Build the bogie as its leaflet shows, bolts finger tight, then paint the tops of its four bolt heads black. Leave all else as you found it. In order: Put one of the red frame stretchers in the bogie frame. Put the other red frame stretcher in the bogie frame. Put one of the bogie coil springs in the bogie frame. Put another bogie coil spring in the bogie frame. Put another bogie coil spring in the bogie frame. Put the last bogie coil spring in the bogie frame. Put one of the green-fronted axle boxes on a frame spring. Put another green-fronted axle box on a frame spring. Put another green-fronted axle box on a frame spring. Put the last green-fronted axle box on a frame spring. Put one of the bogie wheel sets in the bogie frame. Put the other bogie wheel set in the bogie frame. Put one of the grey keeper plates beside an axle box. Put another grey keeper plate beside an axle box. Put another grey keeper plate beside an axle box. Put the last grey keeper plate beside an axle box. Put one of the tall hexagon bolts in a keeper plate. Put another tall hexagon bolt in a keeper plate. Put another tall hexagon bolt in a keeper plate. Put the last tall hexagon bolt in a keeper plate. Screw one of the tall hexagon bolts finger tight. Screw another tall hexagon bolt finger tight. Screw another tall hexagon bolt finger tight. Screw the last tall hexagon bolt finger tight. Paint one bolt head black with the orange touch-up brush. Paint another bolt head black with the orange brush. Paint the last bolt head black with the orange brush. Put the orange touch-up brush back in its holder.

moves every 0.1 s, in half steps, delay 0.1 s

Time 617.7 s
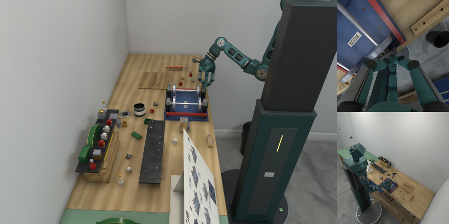C536 R556689583501600500595500530000t500494651i505503652m495503651e623651551

R492512530
R498526511
R509522502t500531477i462478460
R518522500
R525522495
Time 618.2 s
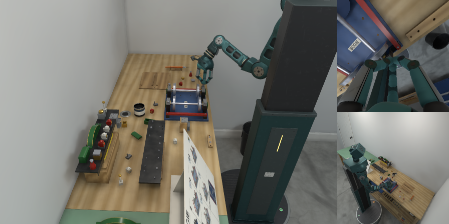C536 R554688588499600500595501530000t500495651i505503652m495503651e620650554

R526520488m537478462
R511510478
R500502473
R490500472
R479498479
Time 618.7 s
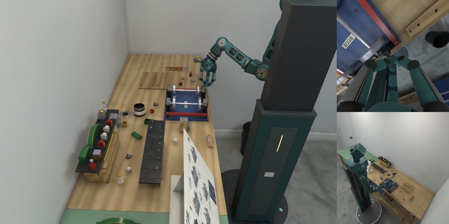C536 R558691585500600500595500530000t500495651i505503652m495503651e624651550

R481486491t500528479i464479463m535480465
R486474504t500522484i470483472m529483474
R489478522t500524483i469482471m530482472
R487492536t500528479i464480464m535480466
R491512529t500529478i464479462m536479464
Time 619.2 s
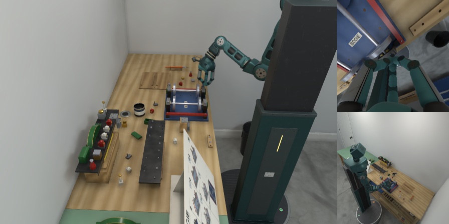C536 R555687585500600500595500530000t500494651i505503652m495503651e620651553

R498526511t500531477i462478460m537479462
R509522502
R520522501
R527522497
R528522490
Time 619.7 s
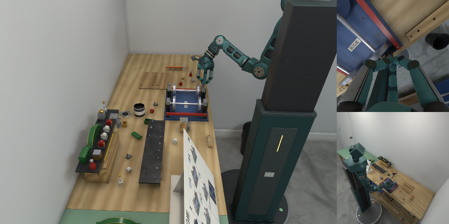C536 R555689588498600500595501530000t500495651i505503652m495503651e622651553

R520520480
R501506474
R488500474
R480498480
R481486491
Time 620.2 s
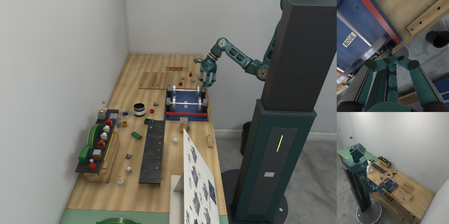C536 R558691583500600500595500530000t500495651i505503652m495503651e624651550

R486474504t500528479i464479464m535480466
R487476524t500523484i470483472m529483474
R487492536t500530477i463478460m536479462
R492512527m537479462
R499526510
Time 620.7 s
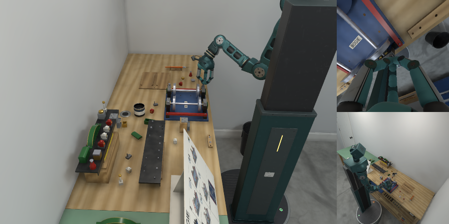C536 R554688587500600500595500530000t500494651i505503652m495503651e620650554

R509522502t500531477i462478460
R519522503
R527522497
R528522490
R519518482
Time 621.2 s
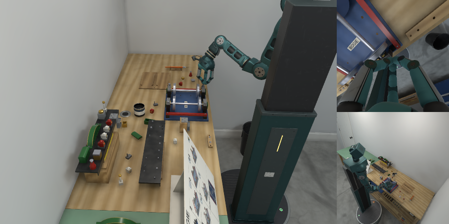C536 R557690588500600500595500530000t500495651i505503652m495503651e623651552

R501506474
R488500474
R479498479
R479486490
R485474502t500526482i467481468m532481470
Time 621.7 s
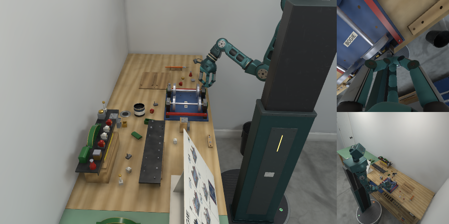C536 R557691583501600500595500530000t500495651i505503652m495503651e623651550

R487476524t500527480i466480466m533481468
R488492538t500531477i462478460m537478462
R491512529
R499526510
R510522501
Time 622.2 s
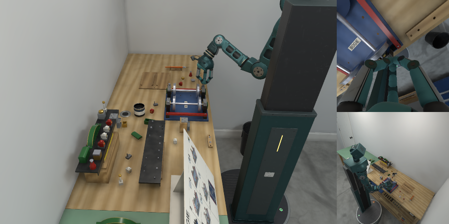C536 R554689588500600500595500530000t500495651i505503652m495503651e620650554

R521522500
R525522495
R526522488
R513512479t500530477
R500502473
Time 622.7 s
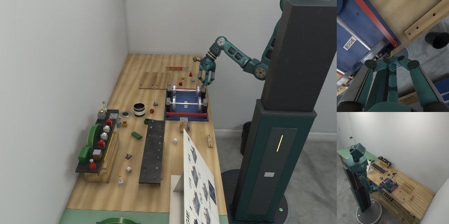C536 R558691587500600500595500530000t500495651i505503652m495503651e624651551

R488500474
R479498479
R481486491m537479462
R486472501500496500500t500527479i465480464m534480466
R491472508500472500500t500518486i474485476m525486477
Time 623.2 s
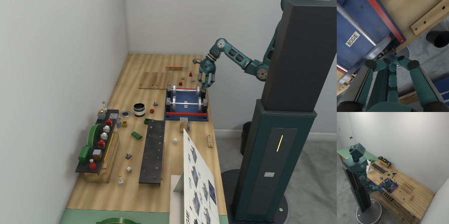C536 R556690582501600500595500530000t500495651i505503652m495503651e623651550

R491482511500444500500t500501496i494497493m506497494
R491488511500428500500t500488501i510506500m490506501
R489490509499430502500t500487502i512507501m488507502
R493494505499454502500i510506502m490506503
R496498502t500496501i505503502
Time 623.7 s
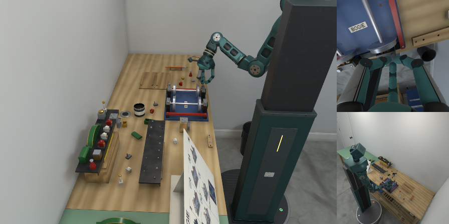C536 R554686585500600500573500568012t500485651i512507651m488507651e615649557

Rm499501500
Rt500501500i499500500
Rm501499500
hold
R502500501501506498500t500501500i497498500m502499500
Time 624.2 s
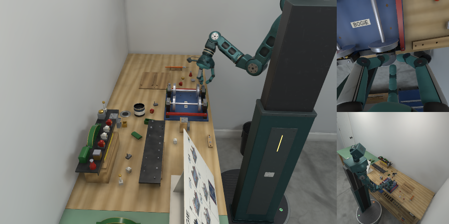C536 R553685585500600500568500574021t500481652i516510653m484509653e614648558

R502504507501530498500t500503501i495497500m504497500
R504508511500556500500t500504501m504497500
R504508514500572500500t500505500i494497499m505497500
R505508512500570500500t500506500i495497500m505497500
R502504507502546501500t500506500i495497500m505497500
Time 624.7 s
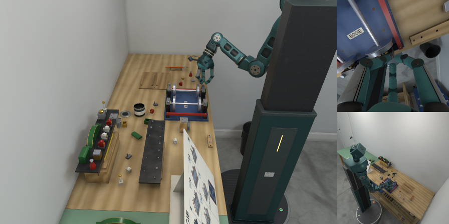C536 R554687587501600500588499548011t500486653i511506653m488507653e618650556

R500504503t500505500i495497500m505497500
R500516500t500506499i495497499m505497499
R502528501t500505497i493496496m507496496
R510524501t500509495i488493493m512493493
R518514500t500519489i476486482m524486482
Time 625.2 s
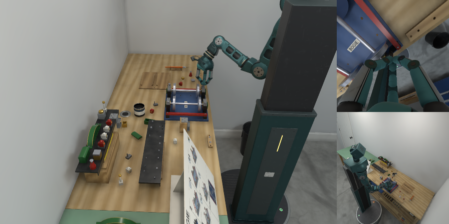C536 R554690588500600501596500529000t500493652i506504653m493504653e621651553

R522510490t500529480i464479466m535480467
R519502482t500532475i461477458m539478459
R511500475t500531476i461478459m538478460
R501500472
R488502477
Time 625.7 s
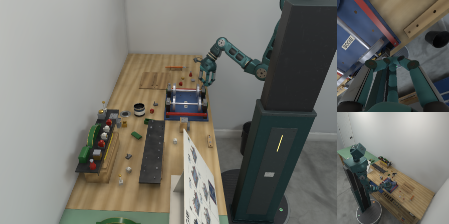C536 R558691586500600500596500529000t500495651i505503653m495503652e624651550

R479500484
R481486494t500528479i464479463m536479464
R486472504t500523484i470483472m530483473
R490476521t500523483i469482471m530482472
R490492536500500500500i469482472
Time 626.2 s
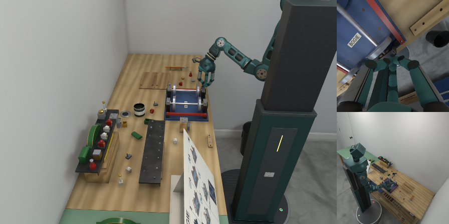C536 R555688583500600500596499529000t500494651i505503652m494503652e622651551

R493514529t500527481i466480467m534481468
R498528511t500530478i463479462m537479463
R509522502t500531476i462478459m538478460
R518520500
R525520495t500531477
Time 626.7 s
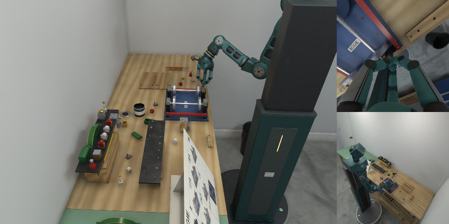C536 R555689588499600500596501529000t500495651i505503652m495503652e621651553

R525518490
R519518482
R500506476
R488502477
R482498481
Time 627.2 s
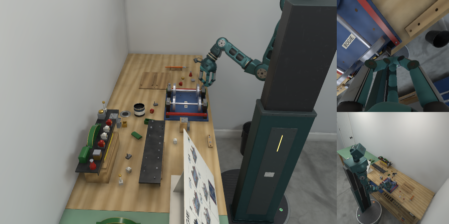C536 R558691585500600500596500529000t500495651i505503652m495503652e624651550

R481486491t500528479i464479463m535480464
R487474499500496500500t500525482i468481469m532482469
R491474508500472500500t500516488i477486479m523487479
R491482511500444500500t500500496i495497493m504497493
R491488511500428500500t500488500i510506500m490506500
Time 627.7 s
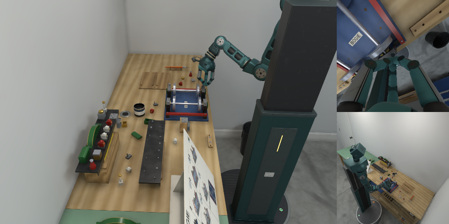C536 R555687583501600500593499536000t500494651i505503652m494503652e621651552

R491490508500430500500t500487502i512507502m489507502
R493494505497454500500i510506503
Rm495503502
R499500502500498500500t500500501i501501500m499501500
Rt500501500i499500500
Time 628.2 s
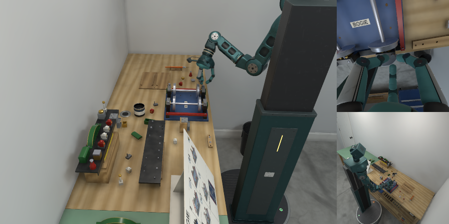C536 R553686585500600500568500573022t500480652i517510653m483510653e614648559

Rm501499500
Rt500501500
Rt500501500i497498499
R500504500t500504500i495497499m504498500
R501508498i495497500m504497500
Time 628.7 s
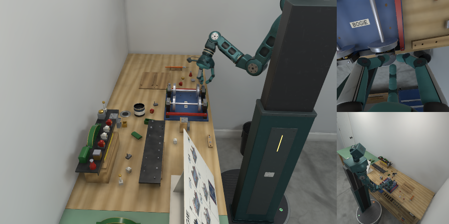C536 R553685585500600500568499573018t500482652i515509653m484509653e614648558

R501508498t500504500i496498500m505497500
R501504498t500504500i496497500m505497500
R500510500t500504501i495497500m505497500
R500518500t500504501i495497500m505497500
R500528500t500505500i495497500m505497500
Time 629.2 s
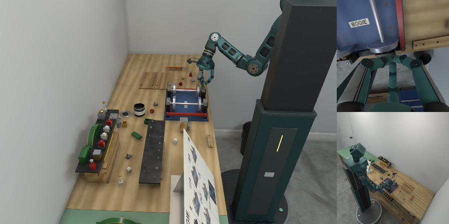C536 R554688585500600500568499573003t500489653i508505653m491505653e615649558

R501530498497502500500t500506500
R501530496498514499500t500505497i496498498m507496496
R501532496497528497500t500517490i481489487m522487485
R501532496498536496500t500528480i468481471m535480468
R500530497497538497500t500533475i462478462m541476458
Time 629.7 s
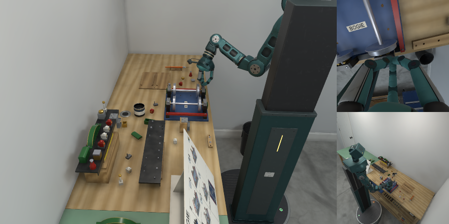C536 R553689585499600501575500566000t500492652i505503651m493504653e616649557

R500528497497538497500
R500528497497538497500m540477459
R500528497500538497500
R500528497500538497500
R500528497500538497500
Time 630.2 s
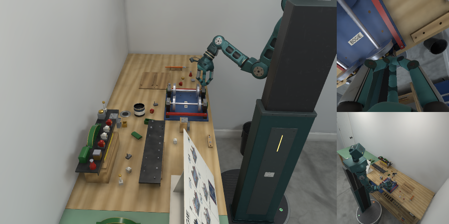C536 R554689585499600500592501539000t500493652i503502651m493504653e620650553

R498528499498538496500
R498528499498536496500
R498524499500534497500
R498506499500524497500
R498486499498504499500i464479463m540477460
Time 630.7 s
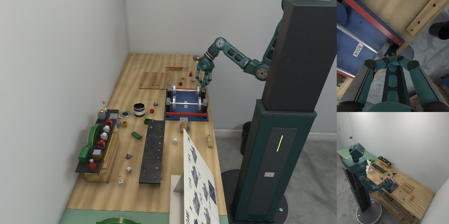C536 R554689585499600500600501506000t500493652i503502651m493504653e623651550

R500482500498458499500t500524483i473484475m531482472
R502486501500416500500t500505495i492496493m510494491
R503496500500394500500t500492500i508505501m493504499
R500498500499396502500t500491501i510506502m492505500
R497494500499432502500i509505502
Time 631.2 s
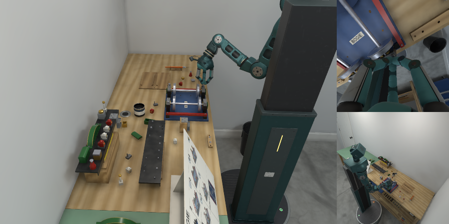C536 R554687585501600500587499549000t500491651i506503650m493504652e618650555

R496492502500472500500t500496501
R500494500
hold
hold
R502500501
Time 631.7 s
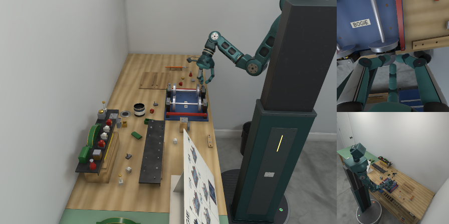C536 R553685585500600500568500573016t500483653i514508652m486508652e614648558

hold
hold
hold
hold
R500506500t500506500i496498500m504498500
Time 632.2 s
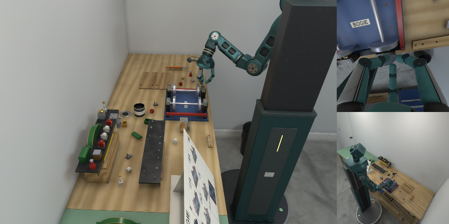C536 R553685585500600500568500573016t500483653i514508652m486508652e614648558

R500510500
Rt500506500i496498500m504497500
R500504500t500506500i496497500m505497500
R500510500t500506500i496498500
R500520500t500505500i496497500m505497500
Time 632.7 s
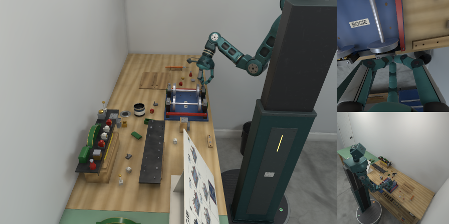C536 R553687585500600500568500573005t500491653i510506653m490506653e614648558

R500528500i495497500m505497500
R500530500499502502500t500504498i497498498m504498498
R502530501500514500500t500514492i483490489m518490488
R500530500500528497500t500526483i469482474m532482473
R500530500498536496500t500534474i461477460m540477458
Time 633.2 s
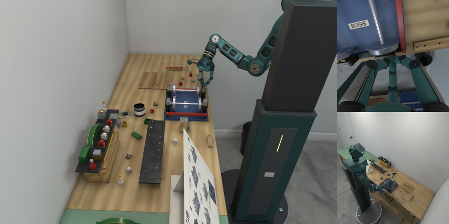C536 R553689585498600500571501571000t500495652i508505653m493504653e615649558

R500528500498538496500m539477459
R501528498497538497500
R501528498500538497500i462478461
R501528498500538497500
R501528498498538496500
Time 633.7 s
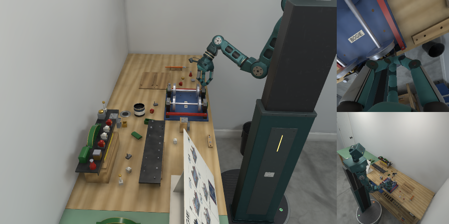C536 R553689585499600501591501542000t500495652i507504652m493504653e620650553

R500528500497538497500
R501528498497538497500
R501528498498538499500
R501524498498536496500
R501506498498524496500
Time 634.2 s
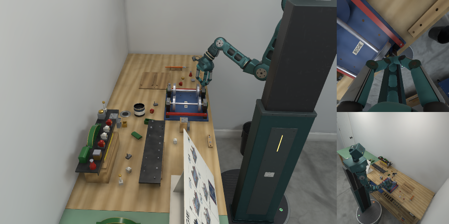C536 R553689585498600500599502511000t500495652i507504652m493504652e622651550

R501486498498504496500t500533475i462478462m538478461
R501482498498460499500t500524483i470483474m530483473
R501484498500418500500t500504494i490494491m510494491
R503488500500394503500t500490500i507504500m493504500
R504496498499396502500t500489501i508505501m491505501
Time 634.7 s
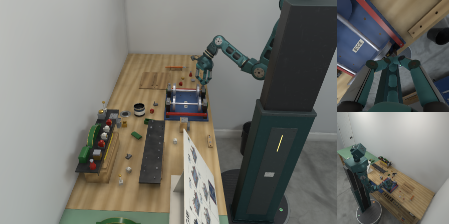C536 R553687585501600500591499541000t500493651i506504651m494504651e618650555

R499494502499432502500
R496494502500472500500
R499496502
hold
hold
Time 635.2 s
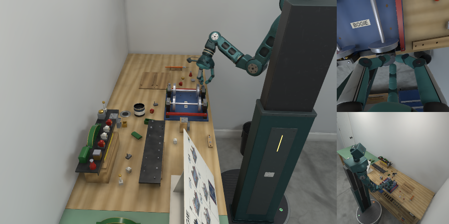C536 R553686585500600500568500573016t500483653i514508652m485508653e614648558

hold
hold
hold
hold
R500504500t500504500i498499500m503498500
